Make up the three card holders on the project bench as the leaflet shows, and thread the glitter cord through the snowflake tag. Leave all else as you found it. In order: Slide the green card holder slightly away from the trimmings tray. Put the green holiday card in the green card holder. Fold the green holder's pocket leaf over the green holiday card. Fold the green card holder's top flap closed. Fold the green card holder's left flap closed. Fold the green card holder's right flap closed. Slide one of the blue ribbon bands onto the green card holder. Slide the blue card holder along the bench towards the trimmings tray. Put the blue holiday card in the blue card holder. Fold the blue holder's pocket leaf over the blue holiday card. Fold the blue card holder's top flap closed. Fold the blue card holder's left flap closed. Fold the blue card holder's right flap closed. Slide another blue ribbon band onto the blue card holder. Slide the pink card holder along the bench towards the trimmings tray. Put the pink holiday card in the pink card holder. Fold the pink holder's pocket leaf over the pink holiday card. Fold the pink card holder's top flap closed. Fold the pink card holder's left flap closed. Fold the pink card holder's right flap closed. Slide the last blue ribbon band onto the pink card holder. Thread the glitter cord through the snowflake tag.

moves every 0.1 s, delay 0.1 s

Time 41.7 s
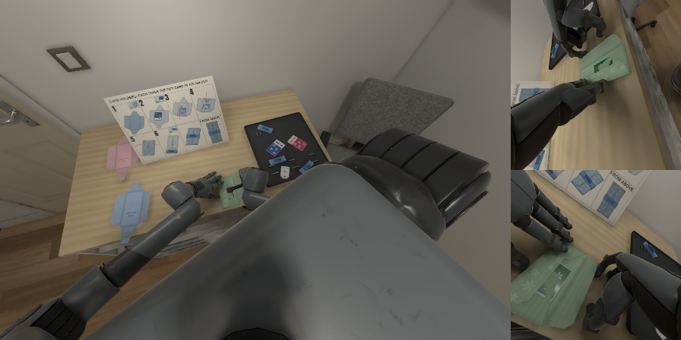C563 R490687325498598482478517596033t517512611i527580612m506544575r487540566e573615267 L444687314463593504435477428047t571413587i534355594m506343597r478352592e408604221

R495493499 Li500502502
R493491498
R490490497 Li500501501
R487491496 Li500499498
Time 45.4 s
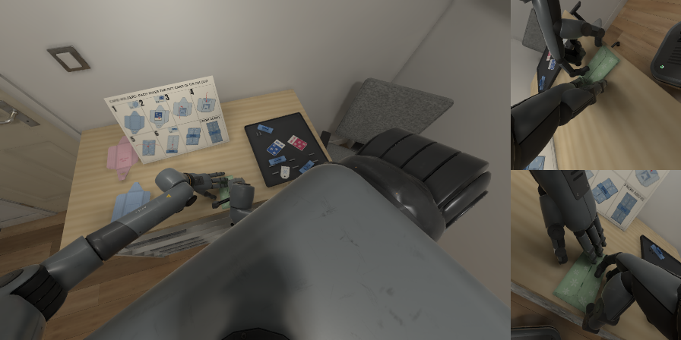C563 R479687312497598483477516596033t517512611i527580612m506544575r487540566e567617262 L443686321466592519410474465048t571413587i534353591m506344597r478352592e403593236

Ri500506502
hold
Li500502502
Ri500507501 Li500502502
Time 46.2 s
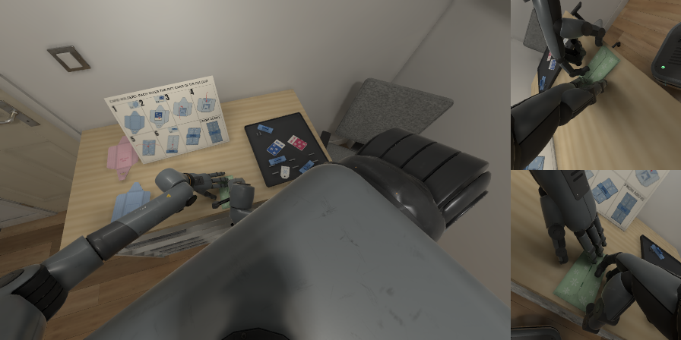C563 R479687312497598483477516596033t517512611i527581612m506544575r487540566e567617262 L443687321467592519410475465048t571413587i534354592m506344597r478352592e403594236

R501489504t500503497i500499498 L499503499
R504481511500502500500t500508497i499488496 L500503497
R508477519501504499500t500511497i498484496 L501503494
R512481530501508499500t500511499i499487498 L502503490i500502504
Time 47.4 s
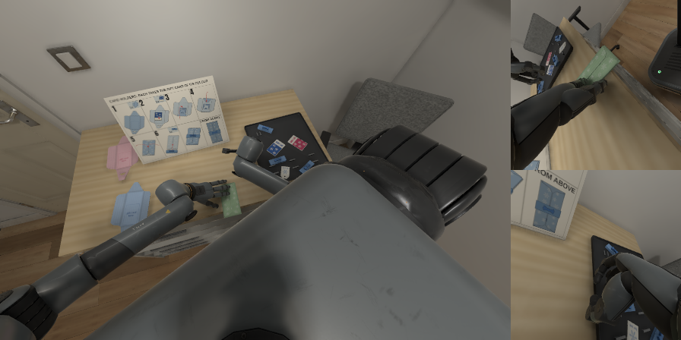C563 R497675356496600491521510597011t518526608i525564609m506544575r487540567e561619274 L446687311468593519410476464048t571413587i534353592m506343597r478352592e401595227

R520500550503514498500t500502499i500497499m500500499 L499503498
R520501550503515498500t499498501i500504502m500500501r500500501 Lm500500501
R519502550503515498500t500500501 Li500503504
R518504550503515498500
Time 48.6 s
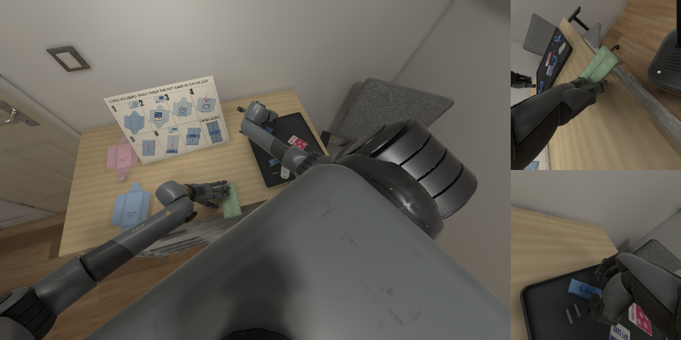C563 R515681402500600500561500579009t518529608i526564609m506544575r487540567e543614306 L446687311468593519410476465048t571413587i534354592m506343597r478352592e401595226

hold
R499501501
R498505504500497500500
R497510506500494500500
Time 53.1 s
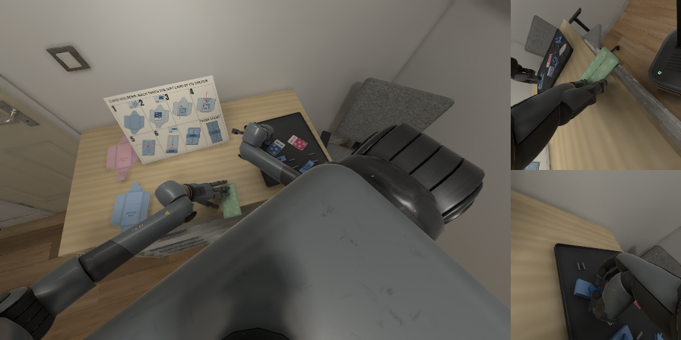C563 R508678375500600502544498590000t517535607i525555609m506545564r487542557e555619283 L447686311469593520409477465045t571413587i533356595m506346601r478352592e400595227

R490502448500492500500 Li500500499m500498497
R490502448500493500500 Li500500499m500498497
R489503448500493500500 Li500500498
R489503449501492499500e515493473 Li500500498m500497496
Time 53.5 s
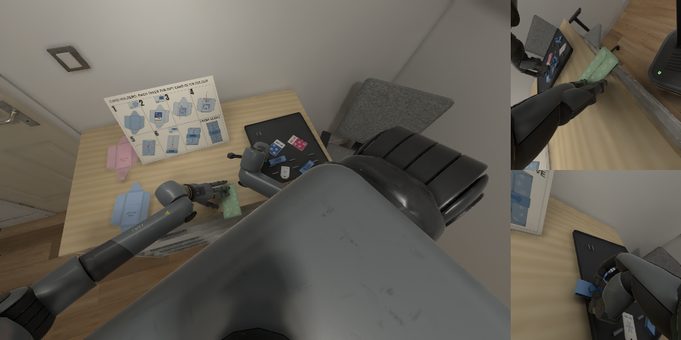C563 R503679351499600504533497594000t517535607i525555609m506545564r487542557e563618268 L446687311469593520409477465046t571413587i534355594m506345600r478352592e400595227

R489502449501492499500e515492476 Li500500497m500497496
R490502449500493500500e514491476 Li500499497m500497495
R490502448500493500500e512490477 Li500499497m500498497
R490502448501492500500e511490479 Li500500499
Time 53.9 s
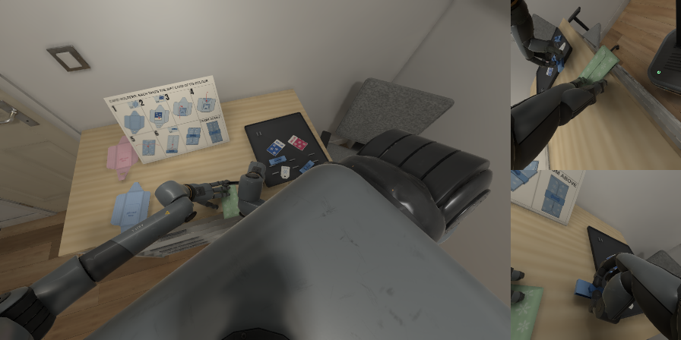C563 R499679328500600505522495597000t517535607i525555609m506545564r487542557e569615256 L446687311468593519410476465049t571413587i534353590m506342596r478352592e401595226

R489502449501492500500e510490482 Li500500499m500500499
R489502449500493500500e507491484 Lm500500499
R487504450500494500500 Li500499500
R481508455500496500500e493500490 Li500502504m500500499
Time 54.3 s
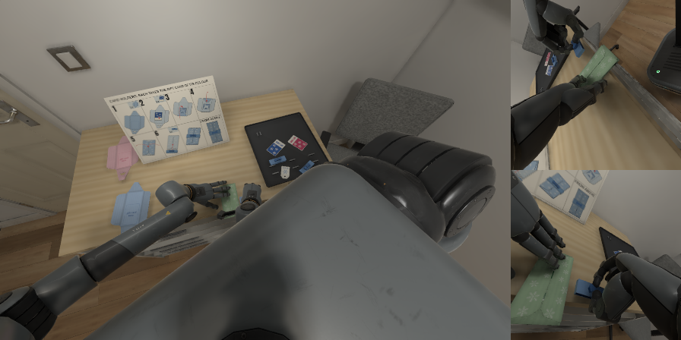C563 R494680305499600507510494599000t517535607i525555609m506545564r487542557e574611248 L446687311467593519410476465049t571413587i534353588m506342596r478352592e401595227

R475511461e488508505 Li500500502m500500499
R474515472500499501500e485513519 Li500503505m500500499
R478517484e482512517 Li500504506m500500499
R486514493499500500500e486508509 Lm500500498
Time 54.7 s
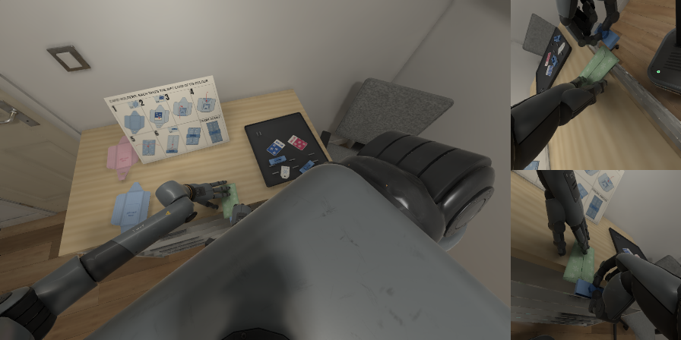C563 R484685288498600508506492600000t517535607i525555609m506545564r487542557e569613250 L446687311468593520410476465049t571413587i534352589m506343597r478352592e401595227

R493509498 Li500504506m500500498
R498505500 Lm500499496
Li500504506m500498495
Lm500498494
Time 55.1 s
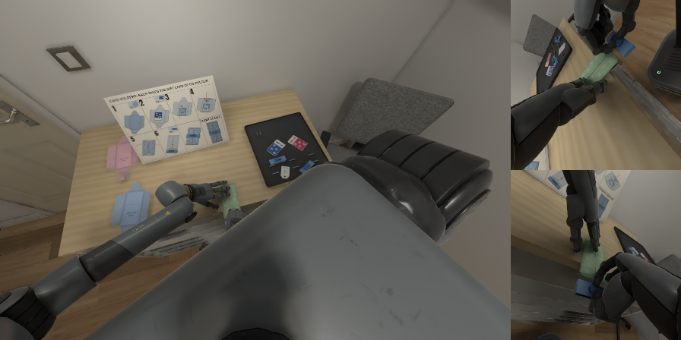C563 R480689286499600507506493600000t517535607i525555609m506545564r487542557e565615252 L446687311468593520409476465048t571413587i534353591m506344597r478352592e401595227

Lm500497493
hold
Li500505506m500500502
Lm500504507
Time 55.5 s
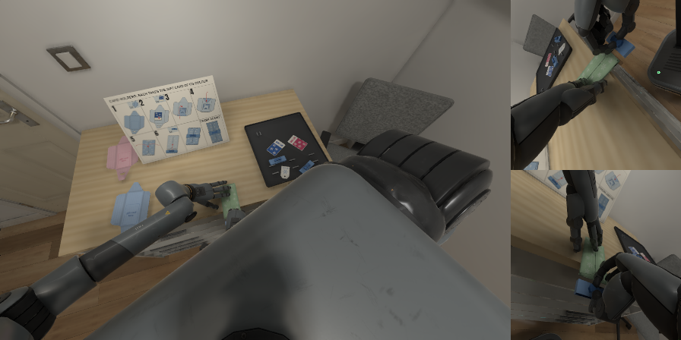C563 R480689286498600507506493600000t517535607i525555609m506545564r487542557e565615252 L446687311468593519409476465049t571413587i534353592m506341592r478352592e400595227

Lm500503506
hold
Lm500499498
R498499501
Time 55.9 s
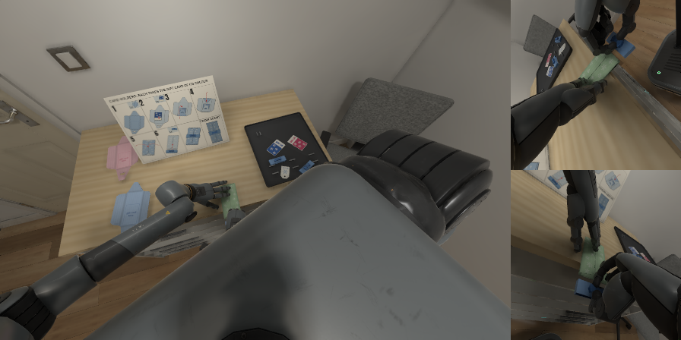C563 R480689286498600507506493600000t517535607i525555609m506545564r487542557e564615252 L447687311468593520409476465047t571413587i534354593m506344598r478352592e400595227

R497498503499499499500
R496498505
R497499506 Lm500499498
R498500507
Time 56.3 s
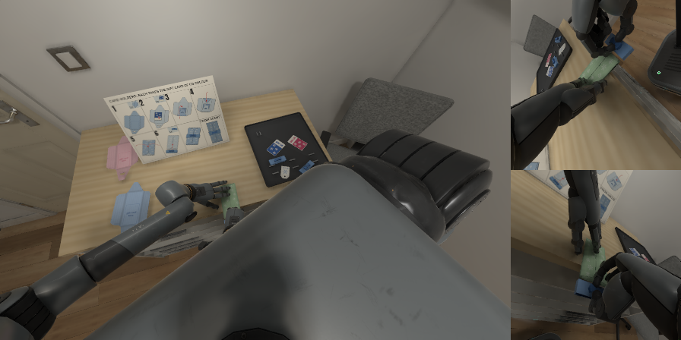C563 R479688287499600506505494600000t517535607i525555609m506545564r487542557e564616252 L447687311468593520409477465047t571413587i534354593m506344598r478352592e400595227

R498500507 Lm500499497
R498499506 Lm500499497
R498499505t502505499i500493496r500501499e501502509 Lm500499496
R499500503
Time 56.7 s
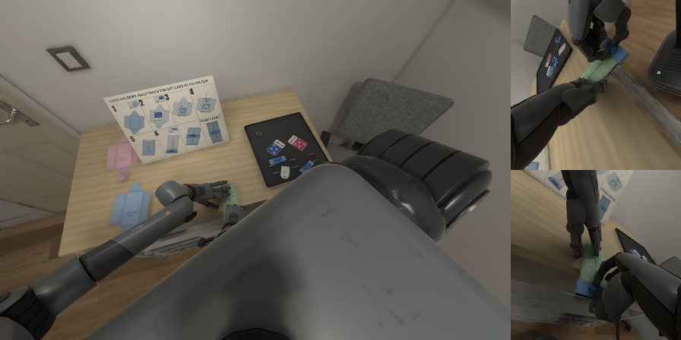C563 R478688290499600506505494600000t517535607i525555609m506545564r487542557e563616253 L447687311468593520409477465047t571413587i534354593m506344598r478352592e400595227

hold
Lm500499500
Lm500500502
hold
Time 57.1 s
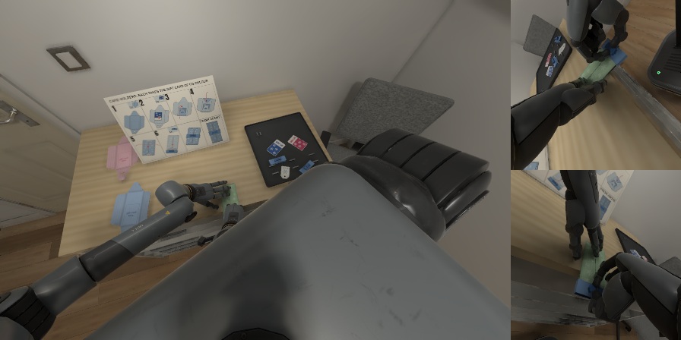C563 R478688290499600506505494600000t518535608i525555609m506545564r486543556e563617255 L447687311468593519409476465049t571413587i534354592m506342594r478352592e400595227

R499500502
R499500505
R498500508e499501507 L498501499
R497500509e499502512 L498499499m500501501
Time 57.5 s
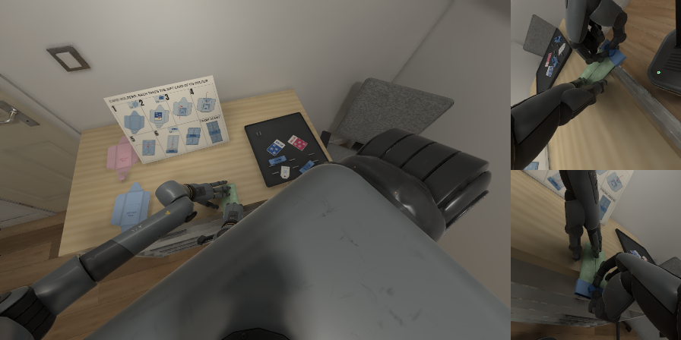C563 R478688292499600506505494600000t518535608i525554609m506545564r486543556e563617256 L447687311468593519409476465048t571413587i534354592m506343596r478352592e400595227

R498500507e500502512 L498493500
R499501504e501502510 L498487501
L499486505i500501501
R500500501 L498488510499500501500i500497497m500499500
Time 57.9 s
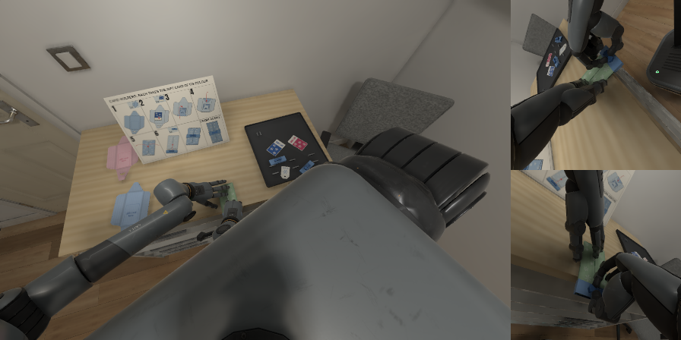C563 R477688294499600506505494600000t518535608i525554609m506545564r486543556e563618260 L446683310467592519410475465045t571413587i533358597m506344597r478352592e399594226

R500499500 L496494522497501500500i501496495
R500498500 L494500533496501499500
R500497501 L496505533496500499500
R501496501 L497509526497500499500
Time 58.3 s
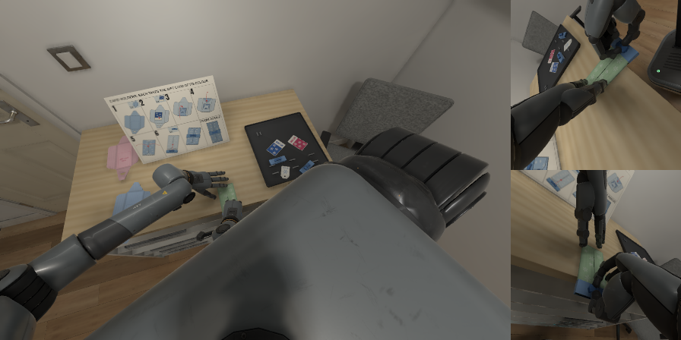C563 R477688294499600506505494600000t518535608i525554609m506545564r486543556e563618260 L444681321467593515409473467047t571413587i534355595m506343597r478352592e401591235

R500496503 L498512513498500499500
R498498505 L499514502
R497499509 L500510498
R496500513 L500505498i500497496
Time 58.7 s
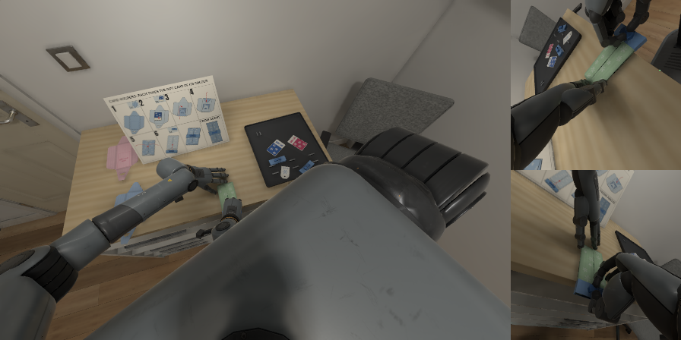C563 R477687296499600506505494600000t518535608i525554609m506545564r486543556e563618261 L443686326468594513409473468047t571413587i534356595m506343597r478352592e406592243

R495500518 L500503499
R495501521
R495501521
R495500520 Li500501500
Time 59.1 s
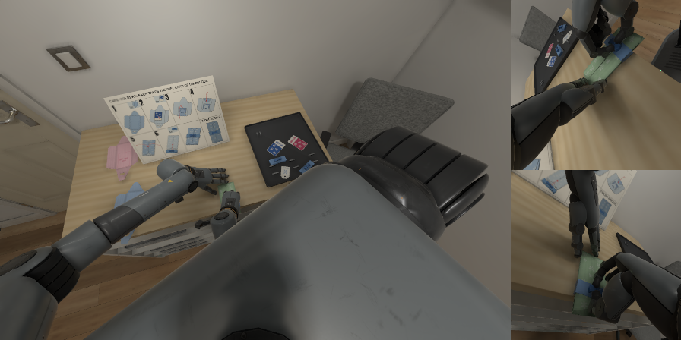C563 R475687304499600506505494600000t518535608i525554609m506545564r486543556e561619263 L443687326469594513409474467048t571413587i534353591m506343597r478352592e407592243

R496500516 Li500501501
R497500513
R499500507 Li500501501
R500500502 Lm500501501
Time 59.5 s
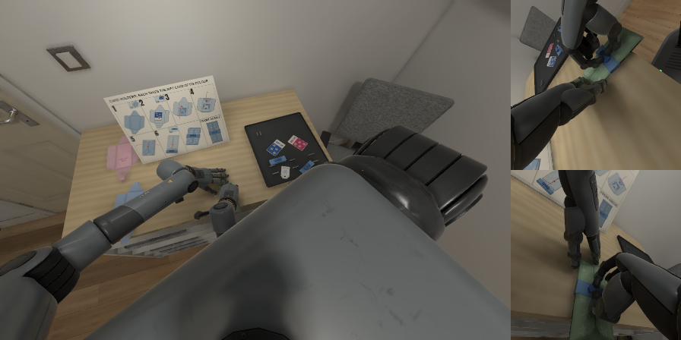C563 R473687311499600506505494600000t517534608i525554609m506545564r486543556e559620267 L443687326469594513409474467048t571413587i534353591m506343597r478352592e407592243

Li500501502
Li500501502
Rt502507497r500500501
Rt503514493i499487491m500500501r500499502 L500500501
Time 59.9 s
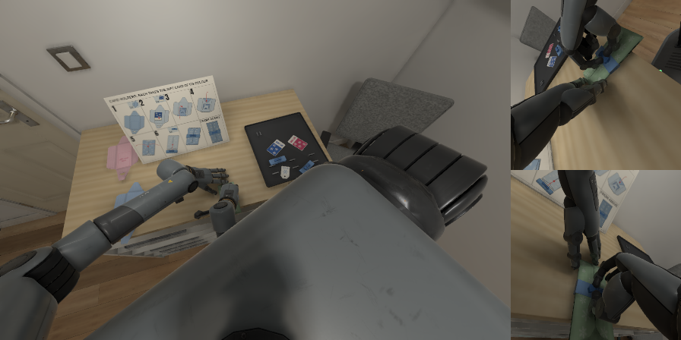C563 R473687311499600506505494600000t517534608i525554609m506545564r486543556e558620267 L443687326469594513409474467048t571413587i534353592m506343597r478352592e407592243

Rt504521488i499481486 L499498502
Rt504522487i498481485r500499500 L498494504i500501502
Rt505522487i499480485m500500499r500500499 L497490505
Rr500501499 L493484505i500501500
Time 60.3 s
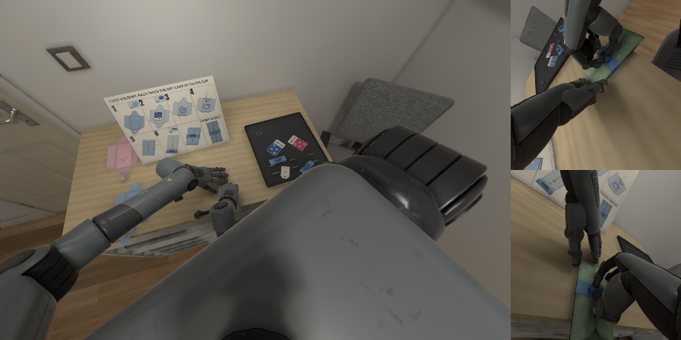C563 R473687311499600506505494600000t517535608i525554609m506545565r487542557e559620267 L443685327468594513409474468047t571413587i534354593m506344597r478352592e406592243

R501500500t505522487 L487478502i500500499
R505500503500499500500i499480484e506499505 L481475495e480483492
R510500507e510498506 L476475487
R517500512e515496505 L473478480
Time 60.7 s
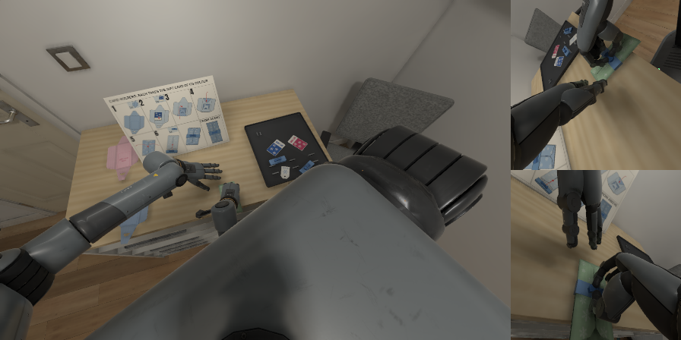C563 R475687312499600506504494600000t517535608i525554609m506545564r486543557e560619268 L436676326468594513409473468046t571413587i533357596m506344597r478352592e401586241

R524500516e521494505 L472481477
R529501519500499500500e524492506 L478486481
R530500520e525491506 L487492488
R530500520e523490506 L494497494
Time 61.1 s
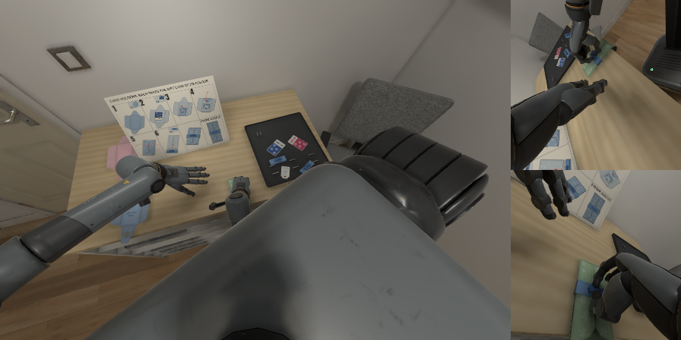C563 R486687319499600506503494600000t517535608i525554609m506545564r486543557e568617271 L426668318468594513409474468046t571413587i533357596m506344597r478352592e391579232

R528501520e521490507
R522501515500499500500
R515501510t504518490i499483488
R508502505t501507497i499493496
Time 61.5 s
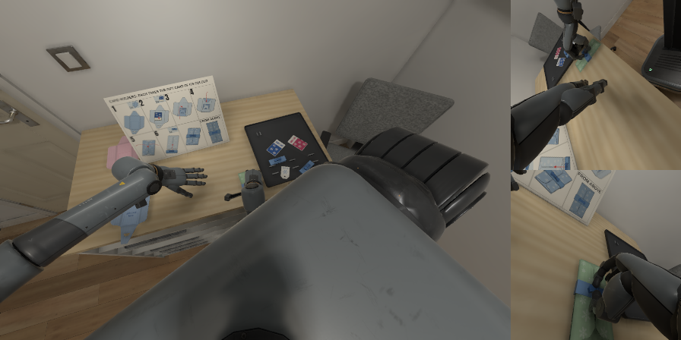C563 R496687326499600506503494600000t517535608i525554609m506545564r486543557e577613273 L425668316468594513409473468046t571413587i533357596m506344597r478352592e390578229

Rt500499500i500501500
hold
Rt501497500i500502500
Rt500497500i500503500
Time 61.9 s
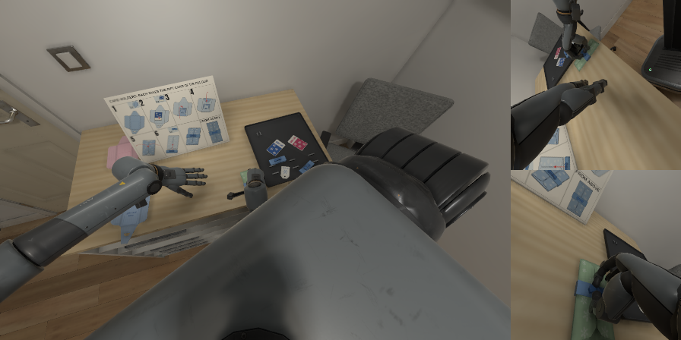C563 R498688327499600506503494600000t516534608i525555609m506545564r486543557e579612273 L425668317468594513409473468046t571413587i533357596m506344597r478352592e390578230

Rt501494501i501507500m500500501r500500501
Rt500488501i501511500m500499505r500499505
Rt501487502m500500506
R500501500t500488501m500500506r500499505
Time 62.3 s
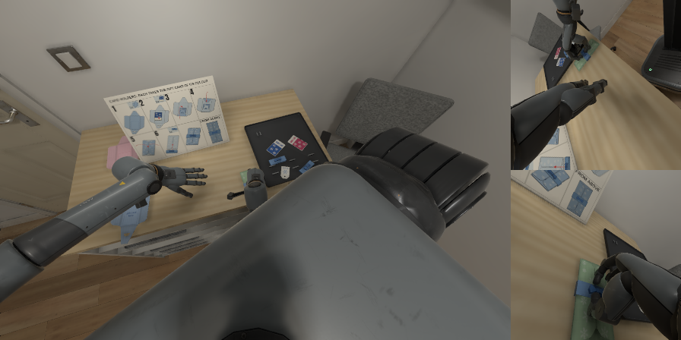C563 R498688327499600506503494600010t517527608i525564609m506544566r487542559e579612273 L425668317468594513409473468046t571413587i533357596m506344597r478352592e390578230

Rt500492500m500500506r500499505 L499500500
R500497500t500499499m500499505 L493500498500499499500
R500493500t500503499r500499504 L485500494500497498500
R499488502500499499500t500506499m500500502r500499502 L473500488500493496500
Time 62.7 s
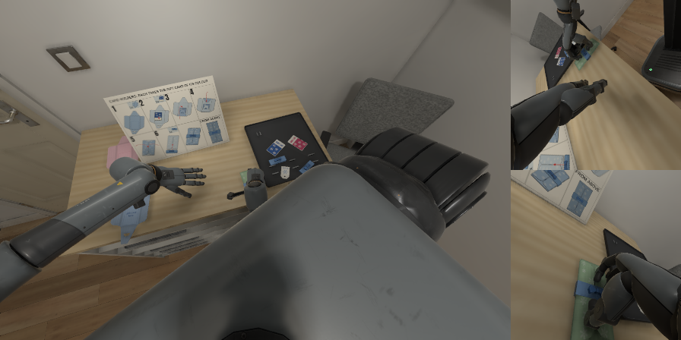C563 R498687327499600506503494600020t517519608i526567609m506544573r487541565e579612273 L423668316469594512409474466046t571413587i533357596m506344597r478352592e390578229

R496484504500497499500t500505500 L462501483500491495500
R489482511500492497500 L455503480500490497500
R482481520499486494500 L452505478500490499500
R474480530498481491500t500501500e488501538 L452504478500491501500
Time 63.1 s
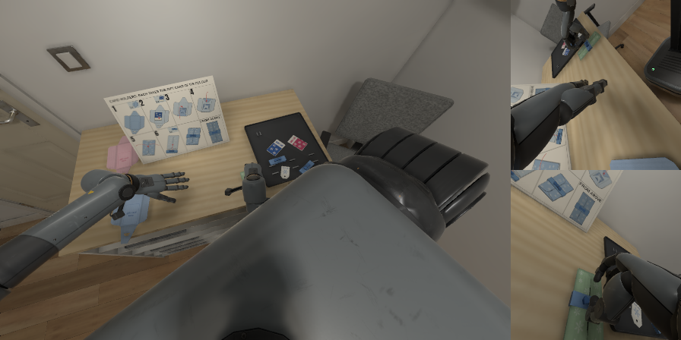C563 R495680331502600506493494600014t517525608i526567609m506544575r487540567e579612276 L406669308472596508414479454046t571413587i533357596m506344597r478352592e386576220

R469480535498477490500e483500547 L453505477500491502500
R468479535497474490500e482496548 L453505478500492504500
R470477533496474490500e481492546 L453506477499492505500
R472475531496474490500e481488545 L453504477499492505500
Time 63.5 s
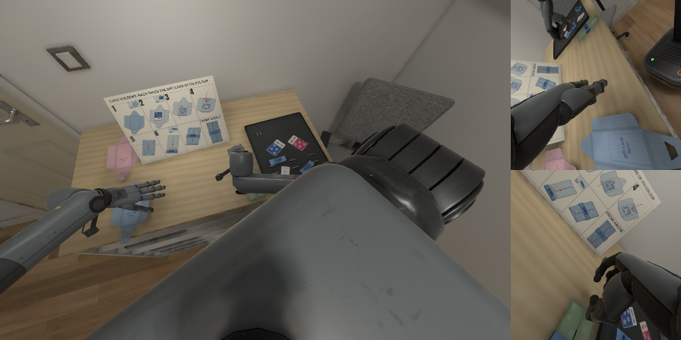C563 R482671346515599505458502591014t517525607i526567609m506544575r487540567e573611294 L385671297468594505421476443046t571413587i533357596m506344597r478352592e384572210

R474475529496474490500e481485543 L454504476499492506500
R478476527496474491500e483482540 L457503478498493506500
R481476525495474492500 L461502481498493505500
R485477523495474492500 L468502485499494504500
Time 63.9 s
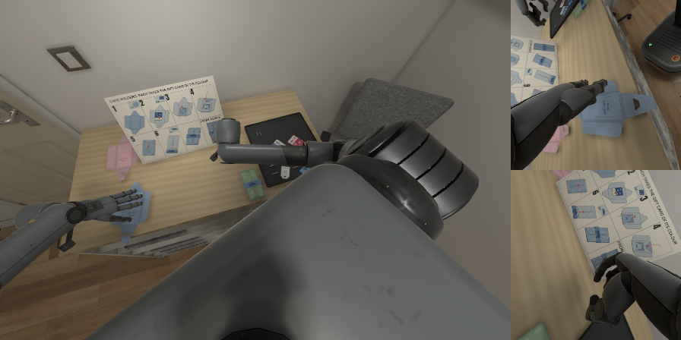C563 R472661359527596508427515567014t517525607i526567609m506544575r487540567e564605313 L365673288460592498431468435046t571413587i533357596m506344597r478352592e383570205

R490479521495474493500 L474504488499495504500
R495483517495475494500 L483508492
R499485515495476495500 L491511496499498501500
R501490511496482496500 L496510499
